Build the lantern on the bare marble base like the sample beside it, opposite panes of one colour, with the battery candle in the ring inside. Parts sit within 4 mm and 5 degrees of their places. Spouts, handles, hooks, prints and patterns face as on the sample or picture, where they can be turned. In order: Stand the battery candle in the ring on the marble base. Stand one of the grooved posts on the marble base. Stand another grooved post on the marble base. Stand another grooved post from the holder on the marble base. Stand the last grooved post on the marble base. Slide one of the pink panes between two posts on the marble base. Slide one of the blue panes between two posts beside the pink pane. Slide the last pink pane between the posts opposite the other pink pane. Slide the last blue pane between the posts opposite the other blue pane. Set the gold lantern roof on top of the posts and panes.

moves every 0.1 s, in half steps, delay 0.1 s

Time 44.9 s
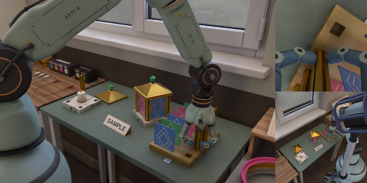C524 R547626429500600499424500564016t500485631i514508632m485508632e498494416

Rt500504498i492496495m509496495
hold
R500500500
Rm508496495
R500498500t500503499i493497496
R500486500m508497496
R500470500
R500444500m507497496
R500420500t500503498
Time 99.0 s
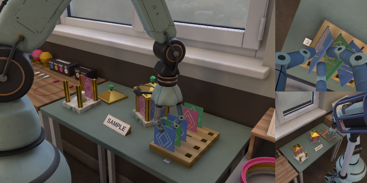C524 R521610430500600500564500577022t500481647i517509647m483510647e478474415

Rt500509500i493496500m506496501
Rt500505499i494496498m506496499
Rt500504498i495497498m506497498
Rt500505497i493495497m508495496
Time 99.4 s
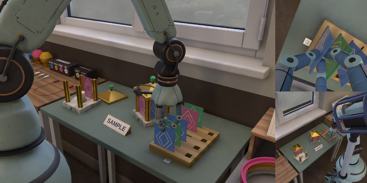C524 R521610430500600500564500577007t500490648i510506648m489506648e478473415

Rt500507496i492494496m509494495
Rt500508496i492493496m509492495
Rt500510495i492492495m508492495
Rt500511495m508491495
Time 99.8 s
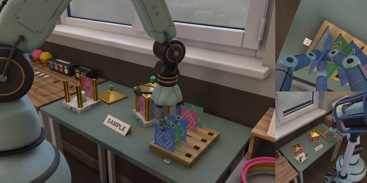C524 R521610430500600500564500577001t500490647i507505647m494505647e478474415

Rt500513494i493492494m507491495
hold
R500498500
R500486500
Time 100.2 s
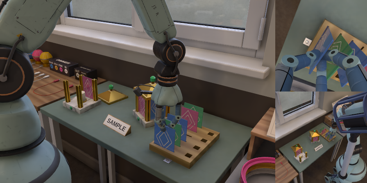C524 R521610430500600500564500577001t500491647i507504647m494504647e478474415

R500474500
R498464500
R496456504
R482458518
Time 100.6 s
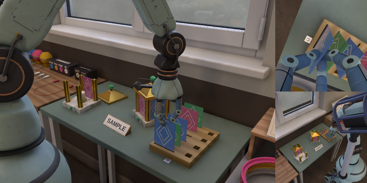C524 R520604430500600500564500576001t500491647i507505647m494504647e475471414

R466462534500504500500
R449462553500518500500
R437460565500530500500
R431464569500536500500
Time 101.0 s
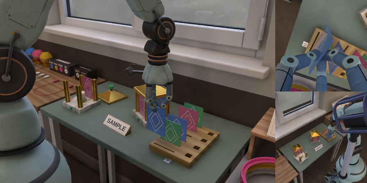C524 R510594441501600500573500568001t500491647i507505647m494504647e463464414

R429466571500538500500
R429470571500538502500
R429472573502538502500
R429472573502538502500
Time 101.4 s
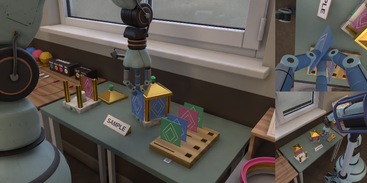C524 R497588454501600499588500548001t500491647i507505647m494504647e455461415

R427472575502538502500
R427474573500538502500
R429476573500538500500
R429478575502538500500
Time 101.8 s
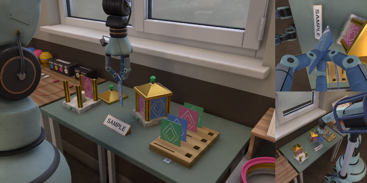C524 R481582470501600499598500522001t500491647i507505647m494504647e448460417

R427478575502538502500
R427480573502538502500
R427480573502538502500
R425482575500538502500
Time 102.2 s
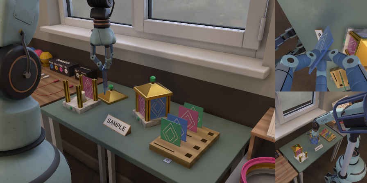C524 R466578486501600500600499493001t500491647i507505647m494504647e444461421

R427484575500538500500
R427486575502538500500
R427486573502538502500
R425490575502538502500
